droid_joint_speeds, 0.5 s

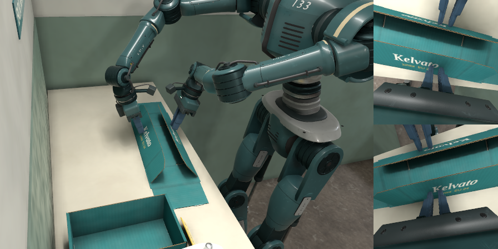R joints 79 24 -118 65 -71 72 39, 463 -183 47, -34 2 -94, 6 100 0, 13. L joints 66 -19 -112 75 -131 75 104, 340 -176 47, 35 -3 -94, -7 -100 1, 13. Torso joints 493. Base. Camera 702 772 694, -33 -78 -54, -93 35 8

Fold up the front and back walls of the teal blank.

[0.06, 0.05, 0.00, 0.12, -0.06, -0.05, 0.08, 0.88, 0.03, 0.03, 0.07, 0.06, 0.08, 0.03, -0.04, 0.88, 0.000, 0.000, 0.000, 0.000]
